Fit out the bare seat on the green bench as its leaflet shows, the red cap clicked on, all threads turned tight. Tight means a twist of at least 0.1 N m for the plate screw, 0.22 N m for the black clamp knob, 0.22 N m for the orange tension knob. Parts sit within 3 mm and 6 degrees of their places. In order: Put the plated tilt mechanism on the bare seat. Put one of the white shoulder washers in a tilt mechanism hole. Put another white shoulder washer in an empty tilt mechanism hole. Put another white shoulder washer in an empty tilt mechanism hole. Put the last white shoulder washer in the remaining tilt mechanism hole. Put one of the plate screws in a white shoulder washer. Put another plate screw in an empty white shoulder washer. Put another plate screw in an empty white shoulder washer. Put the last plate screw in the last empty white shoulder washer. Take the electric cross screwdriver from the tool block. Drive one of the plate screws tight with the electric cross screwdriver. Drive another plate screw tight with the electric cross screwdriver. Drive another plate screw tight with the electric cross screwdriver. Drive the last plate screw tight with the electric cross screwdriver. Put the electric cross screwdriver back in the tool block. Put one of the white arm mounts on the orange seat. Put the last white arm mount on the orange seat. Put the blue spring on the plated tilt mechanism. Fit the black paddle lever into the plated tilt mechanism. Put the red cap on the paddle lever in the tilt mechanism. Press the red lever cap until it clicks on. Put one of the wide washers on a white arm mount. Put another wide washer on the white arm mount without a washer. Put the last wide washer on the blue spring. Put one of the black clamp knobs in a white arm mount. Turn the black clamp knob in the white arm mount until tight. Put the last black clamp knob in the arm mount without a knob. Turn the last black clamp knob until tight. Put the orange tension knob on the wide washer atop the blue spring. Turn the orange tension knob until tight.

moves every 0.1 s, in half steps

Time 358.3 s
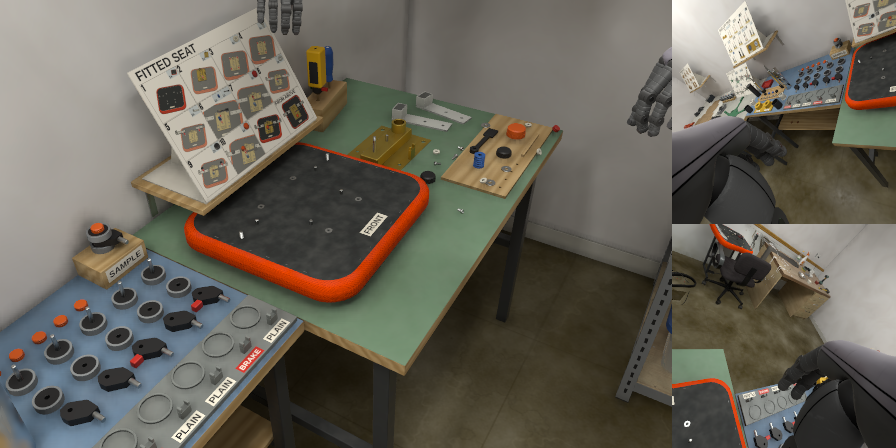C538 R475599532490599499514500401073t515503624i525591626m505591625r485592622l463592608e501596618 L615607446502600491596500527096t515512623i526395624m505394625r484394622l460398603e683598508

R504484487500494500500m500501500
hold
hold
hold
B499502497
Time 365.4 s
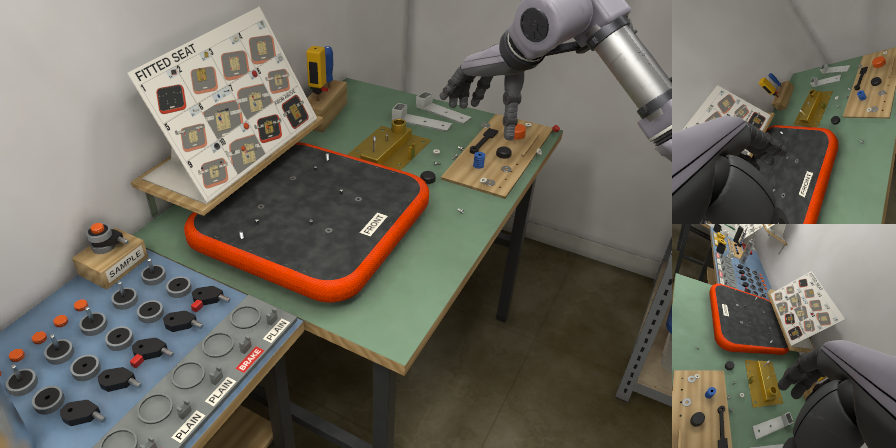C538 R625609622498600505404500473075t515502624i525591626m505592625r485592622l463592608e714608608 L557622475492600497537500407096t515512623i526395624m505394625r484394622l460398603e626613413

B523491550
B526490558
B530489565
B532488570
B535487575
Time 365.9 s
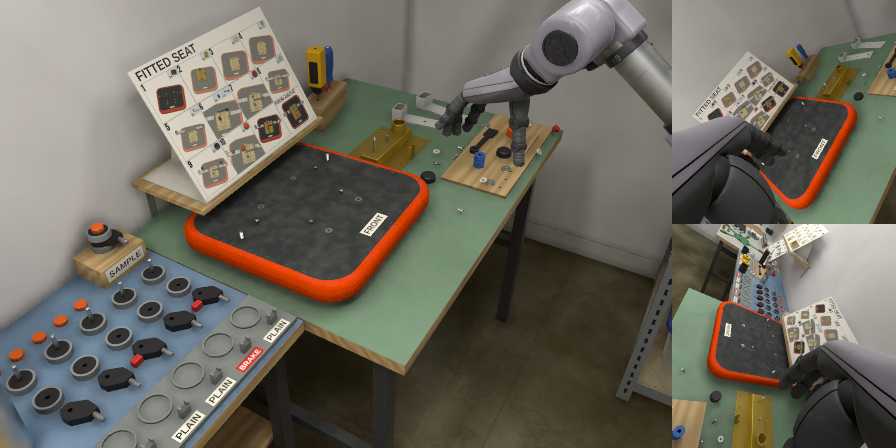C538 R585609613498600504413500451075t515502624i525591626m505592625r485592622l463592608e677608619 L554622453493600495558500419096t515512623i526395624m505394625r484394622l460398603e634613410

B536487578
B537487579
B538486581
B537486580
B537487581
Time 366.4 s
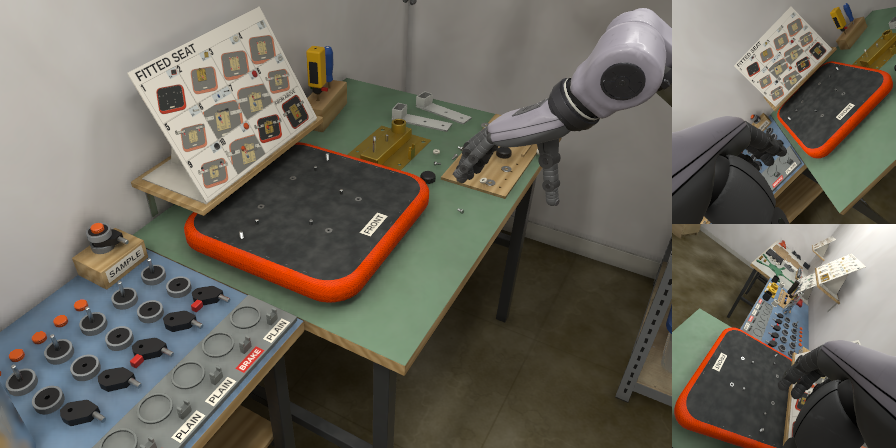C538 R539609588496600504432500427075t515502624i525591626m505592625r485592622l463592608e624608621 L557622426495600493580500440096t515512623i526395624m505394625r484394622l460398603e647613409

B536488577
B534488574
B531488569
B528489563
B526490556
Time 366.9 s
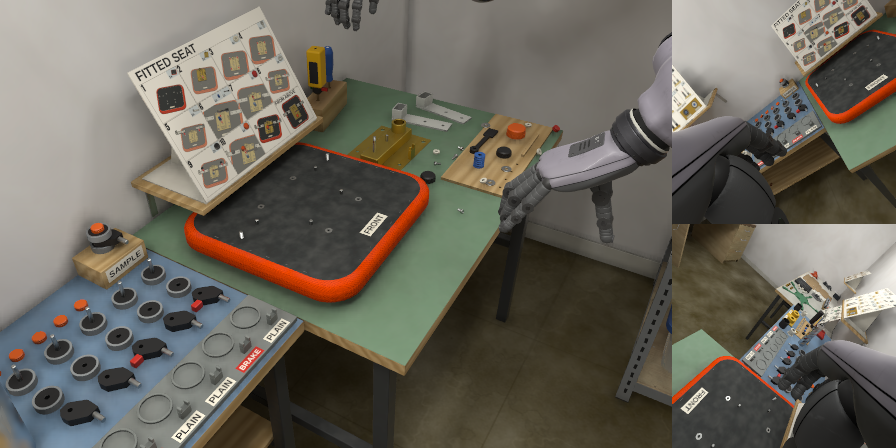C538 R507609555496600502453500412075t515502624i525591626m505592625r485592622l463592608e580608609 L566622404496600492593500463096t515512623i526395624m505394625r484394622l460398603e658613411

B523491549
B519492540
B514494531
B510496522
B505498512
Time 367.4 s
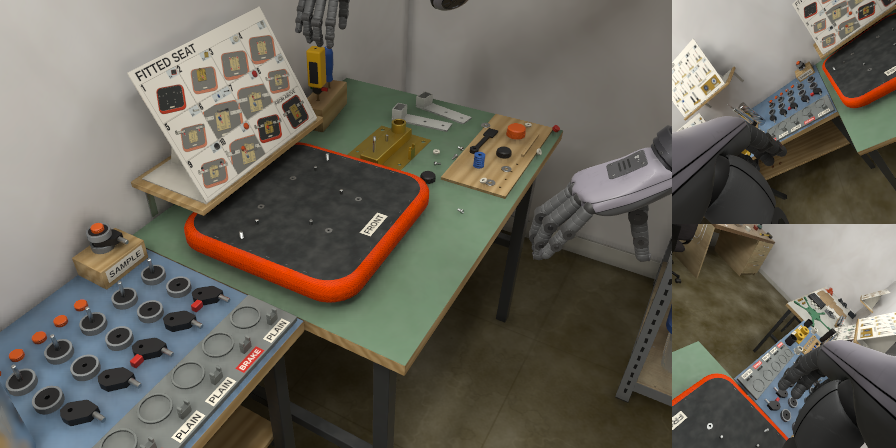C538 R495609537495600502464500407075t515502624i525591626m505592625r485592622l463592608e558608599 L572622394498600492597500474096t515512623i526395624m505394625r484394622l460398603e663613413

hold
hold
hold
hold
R506514513500508500500
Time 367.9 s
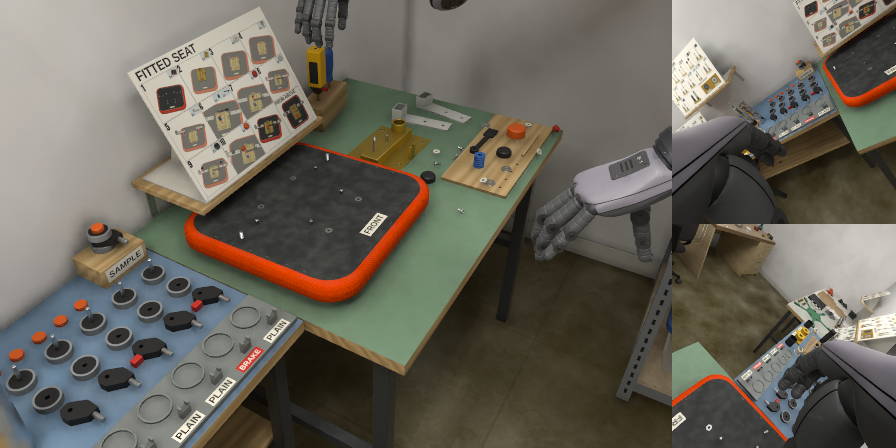C538 R495610537495600502464500407075t515502624i525591626m505592625r485592622l463592608e557608598 L572622394498600492597500474096t515512623i526395624m505394625r484394622l460398603e663613413

R511530529500518500500
R518546544500528498500
R521558553500534498500
R524564559500538500500
R525564561498538500500
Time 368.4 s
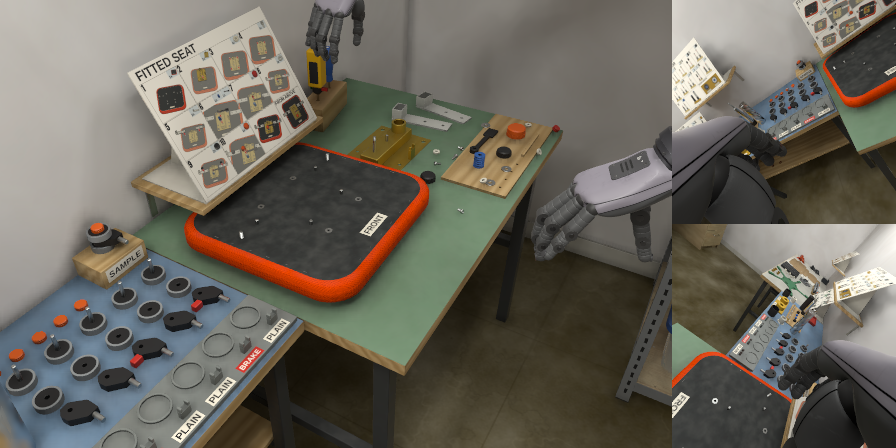C538 R501624550497600503438500421075t515502624i525591626m505592625r485592622l463592608e570602620 L573622394498600492597500474096t515512623i526395624m505394625r484394622l460398603e663613413

R522564559498538500500
R522564559500538500500
R524566559500538500500
R527566560498538498500
R525564561498538498500
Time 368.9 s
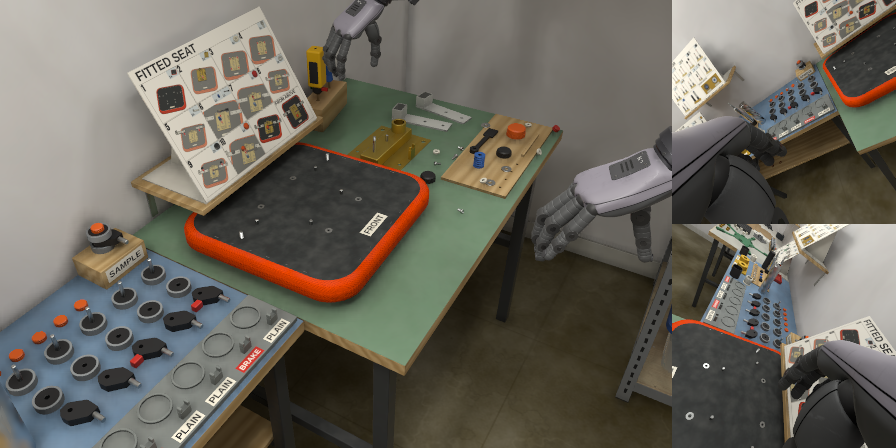C538 R507641566498600502415500448075t515502624i525591626m505592625r485592622l463592608e582585638 L573622394498600492597500474096t515512623i526395624m505394625r484394622l460398603e663613413

R522564559500538500500
R524566559500538500500
R524566559500538500500
R523566561500538500500
R525566561498538500500
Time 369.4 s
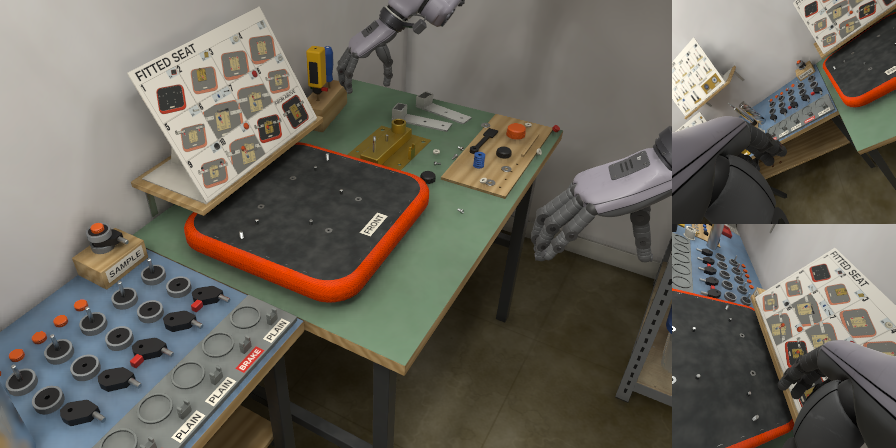C538 R514659582499600502402500481075t515502624i525591626m505592625r485592622l463592608e597590639 L573622394498600492597500474096t515512623i526395624m505394625r484394622l460398603e663613413

R525564561500538500500
R523566561500538500500
R524568559500538500500
R524568559500538500500
R524566559500538500500
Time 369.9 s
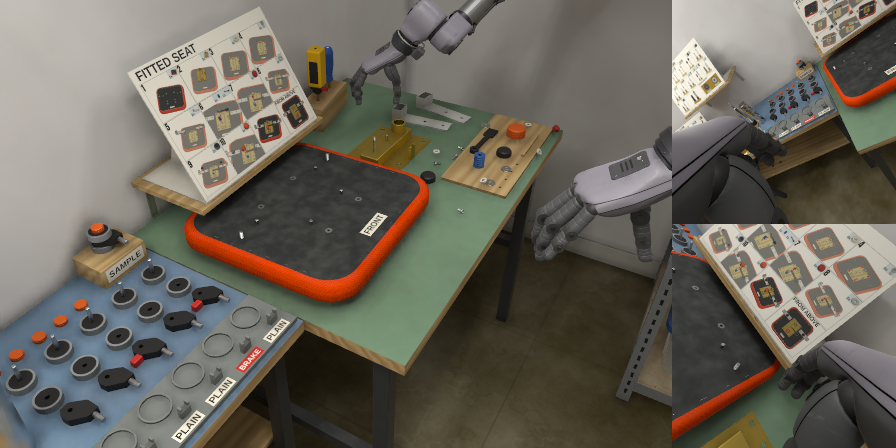C538 R520677599500600501401500517075t515502624i525591626m505592625r485592622l463592608e611599633 L573622394498600492597500474096t515512623i526395624m505394625r484394622l460398603e663613413

R524566559498538500500
R525568561498538500500
R522568557500536500500
R521566553500534500500
R518556544500530502500
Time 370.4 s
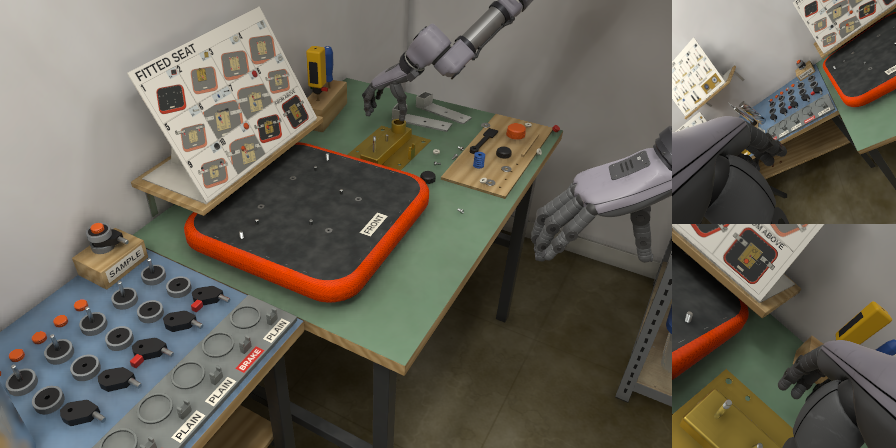C538 R527695614500600500412501548075t515502624i525591626m505592625r485592622l463592608e617607626 L573622394498600492597500474096t515512623i526395624m505394625r484394622l460398603e663613413

R514542532500522502500
R507528519500512500500
R504516510
R501508506502502500500
hold
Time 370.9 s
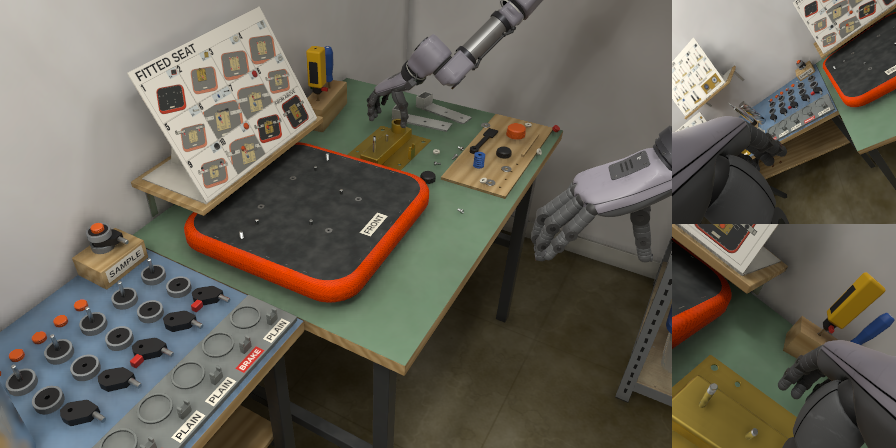C538 R528700618500600500417500555075t515502624i525591626m505592625r485592622l463592608e617610622 L573622394498600492597500474096t515512623i526395624m505394625r484394622l460398603e663613413

hold
hold
R502518500
R502538502
R502548500
R500546500
